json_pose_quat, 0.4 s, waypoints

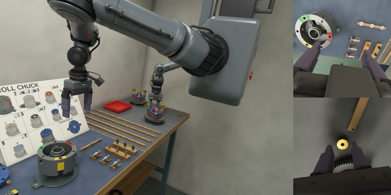R 456 -431 897, 0 0 -100, -86 -50 0, 39. L 447 293 1074, 0 0 -100, 0 -100 0, 94. Base. Camera -107 831 1376, 43 -86 -28, -87 -48 14
{"right": {"position": [0.456, -0.431, 0.897], "rotation": [0.001, -0.867, 0.499, 0.001], "gripper": 0.039}, "left": {"position": [0.447, 0.293, 1.074], "rotation": [0.000, -1.000, 0.000, 0.000], "gripper": 0.094}, "base": [0.000, 0.000, 0.000]}

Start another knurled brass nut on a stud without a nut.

{"right": {"position": [0.455, -0.431, 0.893], "rotation": [0.002, -0.866, 0.500, -0.001], "gripper": 0.040}}
